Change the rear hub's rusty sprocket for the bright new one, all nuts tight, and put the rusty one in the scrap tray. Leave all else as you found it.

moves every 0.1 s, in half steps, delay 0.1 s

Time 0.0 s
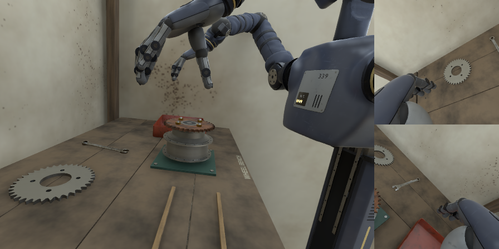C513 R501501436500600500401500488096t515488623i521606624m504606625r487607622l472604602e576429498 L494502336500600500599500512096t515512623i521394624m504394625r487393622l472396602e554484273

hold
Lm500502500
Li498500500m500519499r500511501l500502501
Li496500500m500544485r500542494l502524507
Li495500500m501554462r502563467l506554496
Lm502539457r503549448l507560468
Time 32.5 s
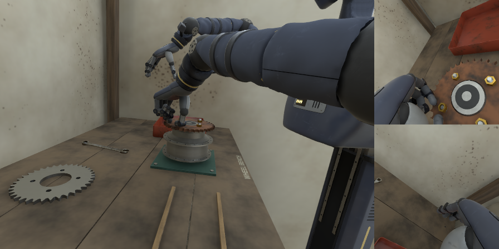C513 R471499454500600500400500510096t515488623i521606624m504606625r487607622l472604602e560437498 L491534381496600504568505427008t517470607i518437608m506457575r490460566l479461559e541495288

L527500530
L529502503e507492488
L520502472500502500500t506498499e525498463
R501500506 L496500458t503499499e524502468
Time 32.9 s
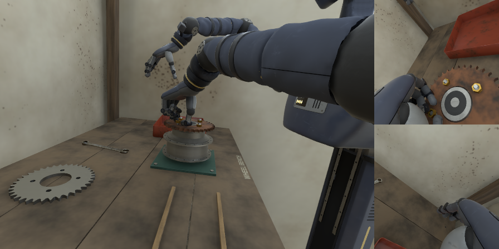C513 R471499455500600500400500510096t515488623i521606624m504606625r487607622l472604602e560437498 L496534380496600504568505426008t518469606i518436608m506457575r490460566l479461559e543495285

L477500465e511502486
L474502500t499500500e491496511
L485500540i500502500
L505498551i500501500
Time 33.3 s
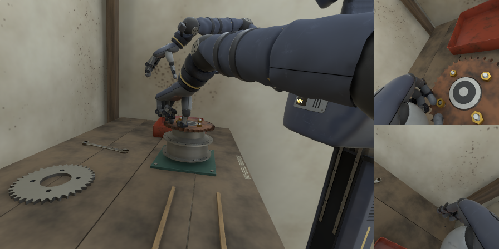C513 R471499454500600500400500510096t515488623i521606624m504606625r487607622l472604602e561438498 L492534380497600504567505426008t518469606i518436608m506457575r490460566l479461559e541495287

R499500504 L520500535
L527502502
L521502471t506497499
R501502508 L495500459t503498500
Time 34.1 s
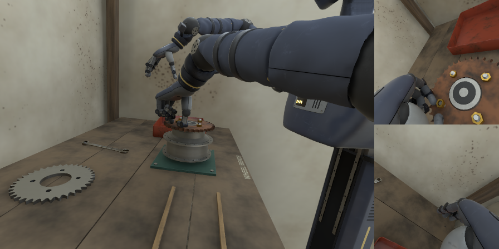C513 R471499454500600500400500510096t515488623i521606624m504606625r487607622l472604602e561438499 L492534381497600504568505426009t516471607i518437608m506457575r490460566l479461559e541495287

R499502504 L522500536
L529502503
L521502471t506497499e523496469
R501500506 L495500459t503498499
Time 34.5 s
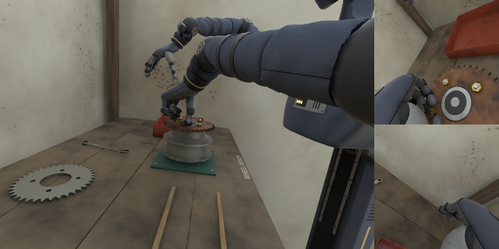C513 R471499454500600500400500510096t515488623i521606624m504606625r487607622l472604602e560437498 L496534380496600504567505426008t517469606i518436608m506457575r490460566l479461559e543495285

L478500464
R499500494 L480502468t499500500
hold
hold
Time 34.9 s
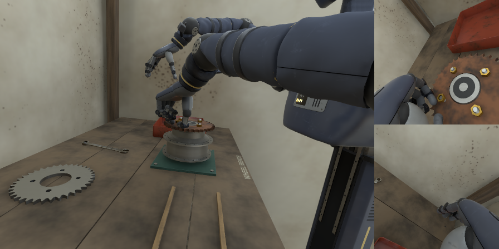C513 R471499454500600500400500510096t515488623i521606624m504606625r487607622l472604602e560437498 L493534375496600504567505426007t518469606i518437608m506457575r490460566l479461559e545495282

hold
L500500503
hold
L497500503t500503500i500497500
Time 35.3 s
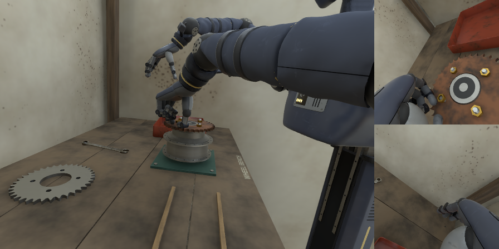C513 R471499454500600500400500510096t515488623i521606624m504606625r487607622l472604602e560437498 L493534375496600504567505426007t517469606i518437608m506457575r490460566l479461559e545495283

L496496515500504500500
L495494522498516499500t500503500
L499496520497534497500
L504500514497548497500
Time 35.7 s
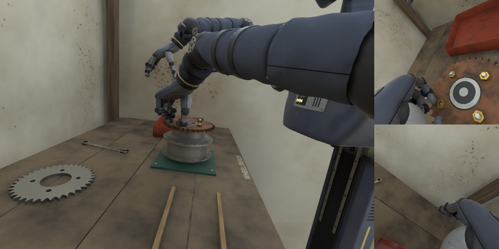C513 R471499454500600500400500510096t515488623i521606624m504606625r487607622l472604602e560437498 L492533379498600503557504418012t517472606i518434608m506457575r490460566l479461559e542495286

L506502508497554497500
L505500507496550499500
L505500509497542500500
L505500507498530499500
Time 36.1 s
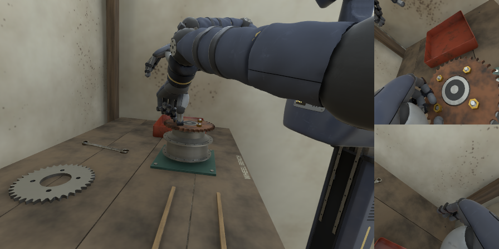C513 R471499454500600500400500510096t515488623i521606624m504606625r487607622l472604602e560437498 L494533381500600501521501402012t517472606i518434608m506457575r490460566l479461559e539497290

hold
hold
hold
hold
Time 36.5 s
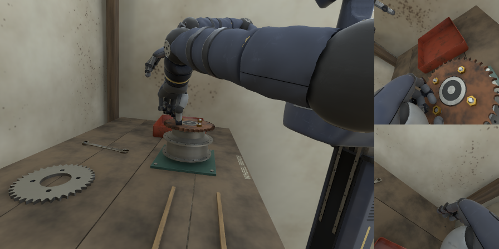C513 R471499454500600500400500510096t515488623i521606624m504606625r487607622l472604602e560437498 L494533381500600501518500402012t517472606i518434608m506457575r490460566l479461559e539497291

Lt500496500i500504500
Lt500495500i500505500
Li500505500
Li500505500
Lt500499500i500505500
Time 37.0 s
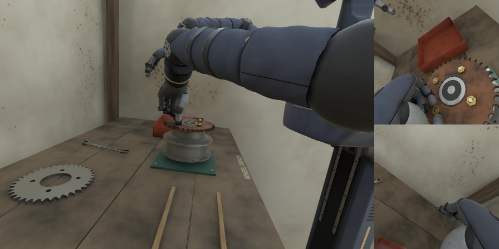C513 R471499454500600500400500510096t515488623i521606624m504606625r487607622l472604602e560437498 L494533381500600500518500402004t517468606i518439608m506457575r490460566l479461559e539497291

Lt500498500i500505500
Lt500497500i500501500
Lt501499499i501503498m500500499r500500499
Lt501495497i501506496m500500497r500500497l500500498
Lt501492495i502509494
Li502509495m500500497r500500497l501500497
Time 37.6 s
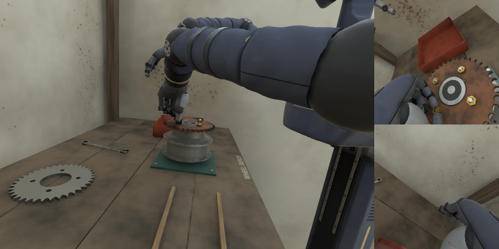C513 R471499454500600500400500510096t515488623i521606624m504606625r487607622l472604602e560437498 L494533381500600500518500402001t518466606i518443607m506457572r490460564l478460558e539497291

L500496500500492500500t501492496i502509496m500500497r500500497
L501494498500482500500m500500497r500500497l501499498
L501492498500478500500m500500497r500500497l500499498
L501490498500482500500m500500497r500500497l500500498
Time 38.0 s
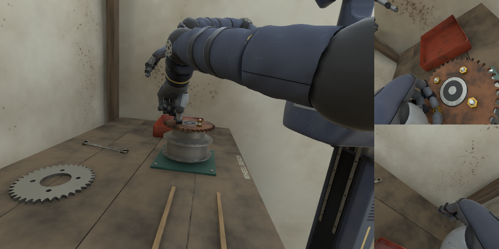C513 R471499454500600500400500510096t515488623i521606624m504606625r487607622l472604602e560437498 L494533381500600500527500404001t517466606i520443608m506457569r490460561l479460555e539496290

L500484500500490500500m500500497l500500498e501484496
L500480500i501510494m500500497r500499498l500499498e501482496
L498476496500496503500t501491496i501512492m500500497r500499498l500499498
L499482489500492500500
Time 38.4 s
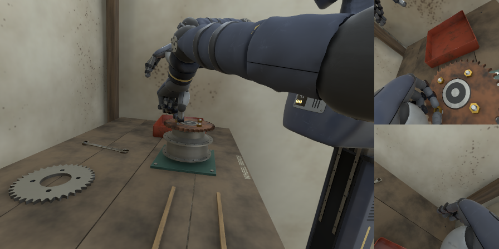C513 R471499454500600500400500509096t515488623i521606624m504606625r487607622l472604602e560437498 L494530380500600500534500406000t518466607i519445607m506457564r490459558l478459552e540493289

L497490469500482500500i502509496m500499499r500499499l500499499
L491492448500470500500
L486502432500460500500
L485516423500456500500t501489494m500499499r499499499
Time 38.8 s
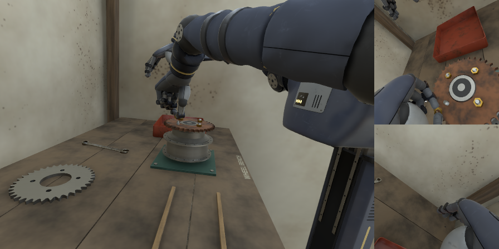C513 R471499454500600500400500510096t515488623i521606624m504606625r487607622l472604602e560437498 L492528370500600500553500415001t518466607i520445607m506456563r490458557l478458551e545492282

L483536429500466500500
L480556439498480499500
L481574451498490499500t501488493i500508496r500499500e522524479
L482584459
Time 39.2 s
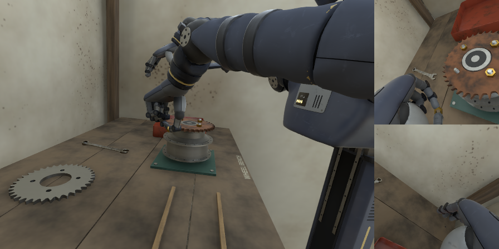C513 R471499454500600500400500510096t515488623i521606624m504606625r487607622l472604602e560437498 L488537358500600500567500426001t518466607i520445607m506455562r490458556l478458551e552496275

L487588471
L494588485
L498576493
L500560500
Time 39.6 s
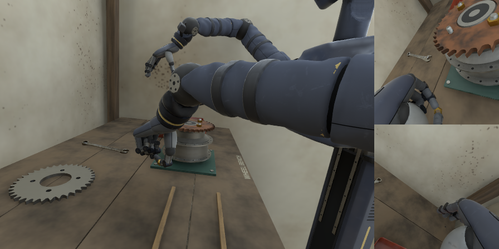C513 R471499454500600500400500510096t515488623i521606624m504606625r487607622l472604602e560437498 L486557352501600500568500426001t518466607i519445607m506455562r490457556l478458551e554504274

L500536503
L502518501
Li501507497
hold
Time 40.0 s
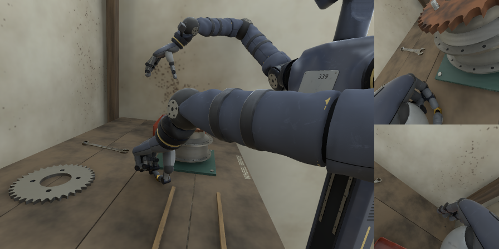C513 R471499454500600500400500510096t515488623i521606624m504606625r487607622l472604602e560437498 L486562352500600500568500426001t518466607i519445607m506455562r490457556l478458551e554506275

hold
L498502499500500500500
hold
hold
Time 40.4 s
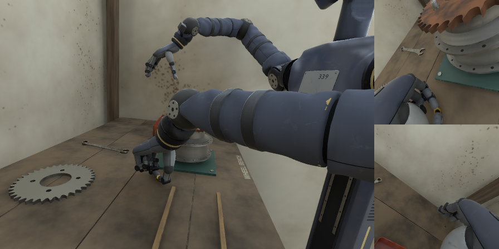C513 R471499454500600500400500510096t515488623i521606624m504606625r487607622l472604602e560437498 L486562352500600500568500426001t518466607i519445607m506455562r490457556l478458551e554506274

L500502500
L500500500
hold
hold
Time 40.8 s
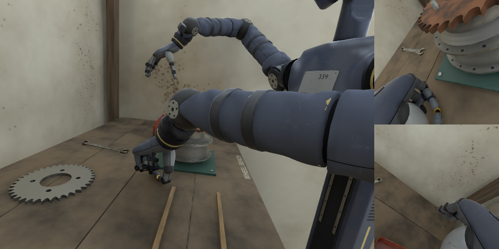C513 R471499454500600500400500510096t515488623i521606624m504606625r487607622l472604602e560437498 L486562352500600500568500426001t518466607i519445607m506455562r490457556l478458551e554506274

hold
hold
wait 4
Lt501493496i501504499
Lt500499500i500501500
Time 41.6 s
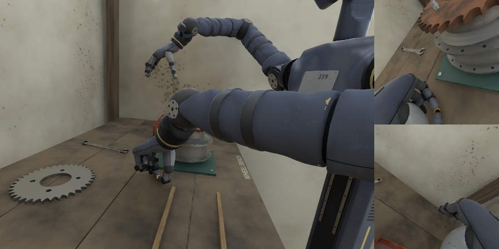C513 R471499454500600500400500510096t515488623i521606624m504606625r487607622l472604602e560437498 L486562352500600500568500426001t518466607i519445608m506455562r490457556l478458551e554506274

Lt500501500i500499500
Lt500503500i500497500
Lt500504501i499496500
Lt500506500i499492500m500501502r500501501l500501501
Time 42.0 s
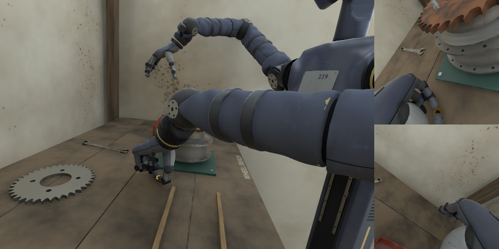C513 R471499454500600500400500510096t515488623i521606624m504606625r487607622l472604602e560437498 L486562352500600500568500426007t518470608i518441608m506455562r490457556l478458551e554506274

Lt500502499m500501506r500502504l500500503
Ll500501504
Lm500500506r500501507l501502506
L502498501m500500506l501502503
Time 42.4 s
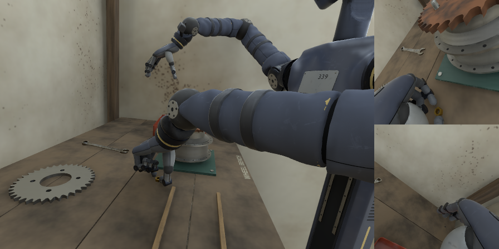C513 R471499454500600500400500510096t515488623i521606624m504606625r487607622l472604602e560437498 L486562352500600500568500426011t518471607i518436608m506456569r490459561l478460556e554506274

L503488500r500500504l500500502
L501462498m500500503r500500502l500500502
L500438500
L502422504
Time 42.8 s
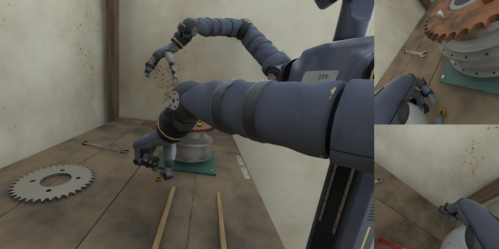C513 R471499454500600500400500510096t515488623i521606624m504606625r487607622l472604602e560437498 L486555352500600500568501426010t518471606i518436608m506456574r490460565l478460559e554503274

L505414512l501501501
L511414525
L516420537e480460515
L523430547500498497500e478458518
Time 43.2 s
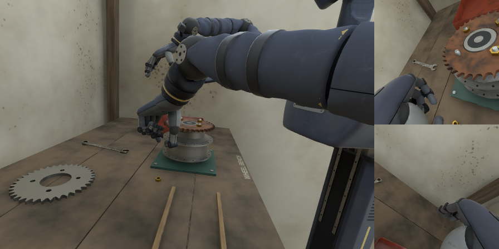C513 R471499454500600500400500510096t515488623i521606624m504606625r487607622l472604602e560437498 L489534359500600500568500427010t518471606i518436608m506456574r490460566l479461560e551496275

L530448558500494497500
L538468567500492500500
L544482572500488500500
L549494576500486500500
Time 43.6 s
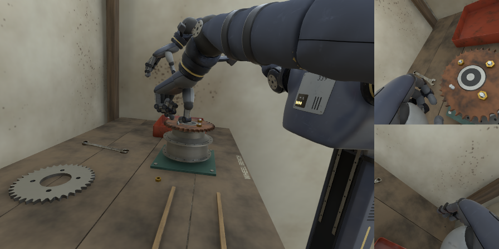C513 R471499454500600500400500510096t515488623i521606624m504606625r487607622l472604602e561438498 L496528372500600500572500431010t518471606i518436608m506456574r490460566l479461560e545490281

L552500579500484500500
L552504579500484500500
L547506572500486500500
L537508556500488500500
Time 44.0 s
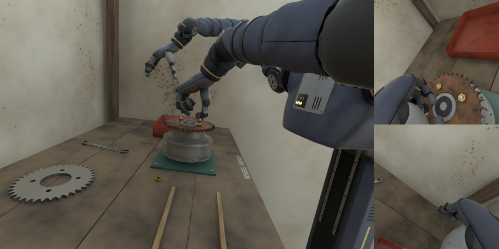C513 R471499454500600500400500510096t515488623i521606624m504606625r487607622l472604602e561438498 L507529388500600500580500440010t518471606i518436608m506456574r490460566l479461560e537488293

L525514539500492500500
L513520519
L505522507
L502518501
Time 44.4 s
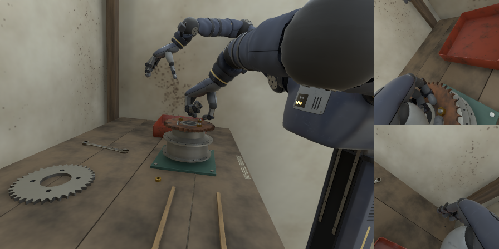C513 R471499454500600500400500510096t515488623i521606624m504606625r487607622l472604602e561438498 L511533394500600500582500443010t518471606i518436608m506456574r490460566l479461560e535490299

L500510500
L500504500
hold
hold
Lt500495500i500505500
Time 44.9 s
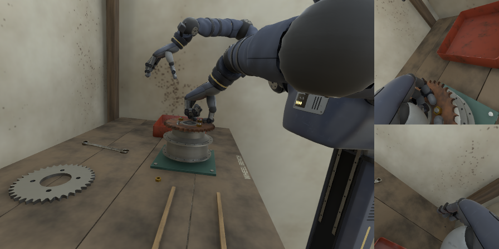C513 R471499454500600500400500510096t515488623i521606624m504606625r487607622l472604602e561438498 L511534394500600500582500443010t518471606i518436608m506456574r490460566l479461560e535491299

hold
Li501505500
Lt500499500i501505500
Lt500503500i501505500
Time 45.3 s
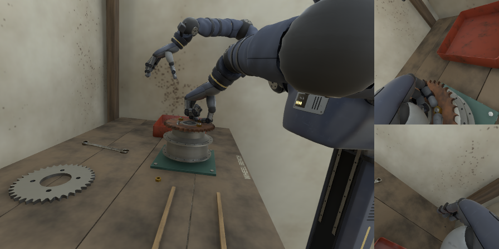C513 R471499454500600500400500510096t515488623i521606624m504606625r487607622l472604602e561438498 L511534394500600500582500443003t518467607i519441608m506456574r490460566l479461560e535491298

Lt500501499i500501499
Lt501494496i501506496m500500499r500500499l500500498
Lt501487494i502510493m500500497r500500497
L501500498500484500500t501486493i502513492l501500497
Re499500502 L503500500500448500500i502513492m500500497r500500497e485488534
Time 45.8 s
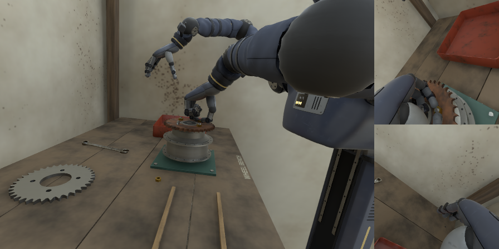C513 R471499454500600500400500510096t515488623i521606624m504606625r487607622l472604602e561438498 L510534394500600500583500444002t518466606i519443607m506456572r490460564l479461558e534491299

L503500500500420500500t501486493i501515491m500500497r500500497l501499497
L504500501500410500500m500500497
L504500501500408500500i501515491m500500497r500500497l500500498e476478589
L504502501498408499500m500500497l500500498e483442587
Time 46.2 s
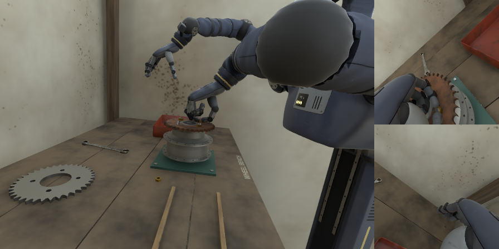C513 R471499454500600500400500510096t515488623i521606624m504606625r487607622l472604602e560438498 L511534393501600501600499508002t517466606i520443608m506456568r490460560l479460555e529487314

L502502501497422500500m500500497r500499497l500500498e492432576
L500502500497458500500
L500502500m500499497l500499498
L500502500500498500500
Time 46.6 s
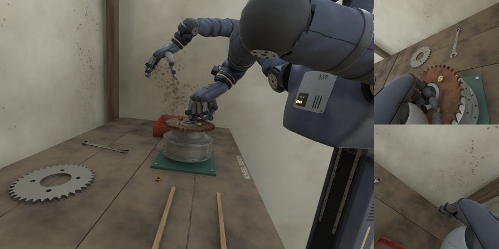C513 R471499454500600500400500510096t515488623i521606624m504606625r487607622l472604602e560438498 L511534394500600500591500542002t517466606i518443608m506456565r490459558l479460553e528479324

Lt503486492r500499499
hold
Lt501491496i502510495l500499500
Lt500498499i500502499r500501500l500500501
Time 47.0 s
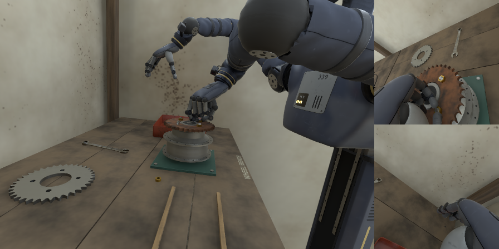C513 R471499454500600500400500510096t515488623i521606624m504606625r487607622l472604602e560438498 L512534393500600500590500543002t518466606i518443608m507455563r490458557l478459551e528479324

Lt500501500i500499500l500501500
Lt500503500i500497500l500501500
Lt500504500i500496500
Lt500504500
L498500499t499501500i499496500
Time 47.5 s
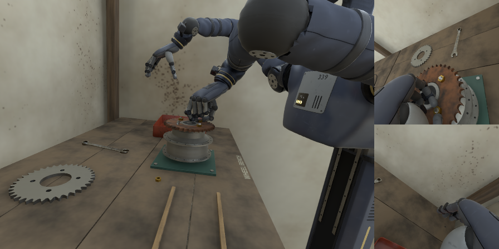C513 R471499454500600500400500510096t515488623i521606624m504606625r487607622l472604602e560438498 L512534394500600500591500542007t517469606i519441607m507455563r490459557l478460552e528479324

R500500500 Lt500499500i499496501
L495500496499504502500t500499500e502486494
L486500491498514506500e507468485
L483500496498524509500e508466484
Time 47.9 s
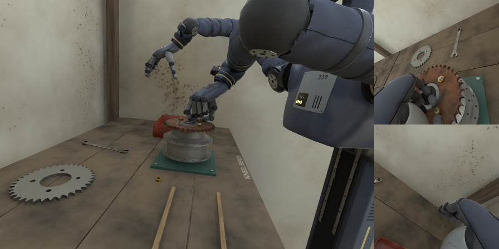C513 R471499454500600500400500510096t515488623i521606624m504606625r487607622l472604602e560438499 L510534393498600499593502538009t517471607i518437608m507455563r490459557l478460552e529475323

L480500515498528506500e504482498
L490502525499528502500t500498499i500501500
L516502508502526501500t501497498
L537502484500526500500
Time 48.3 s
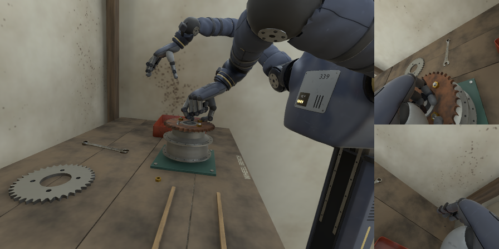C513 R471499454500600500400500510096t515488623i521606624m504606625r487607622l472604602e560438499 L510534396495600499598505520009t517470607i518437608m507455563r490459557l478460552e529473321

L530500463500528500500i500499500m500500501r500500501l501500501
L505500465500528500500
L474500494500528500500i500502499r500500501e507516459
L458500525500528500500m500501504r500500502l500500502
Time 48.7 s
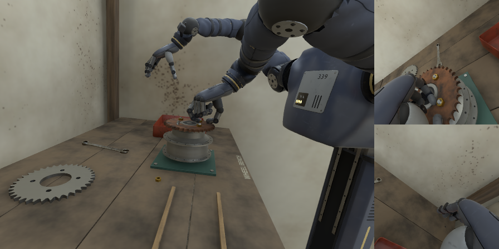C513 R471499454500600500400500510096t515488623i521606624m504606625r487607622l472604602e560438499 L513534390495600500600505499008t517469606i518436608m506455564r491459558l479460552e532474310

L474500544501528498500t500501501m500501505r500500504
L502500535502526501500m500501505
L522502502502526501500t504497498m500500504r500500503l500500502
L527504470500528500500t503497498m500500502
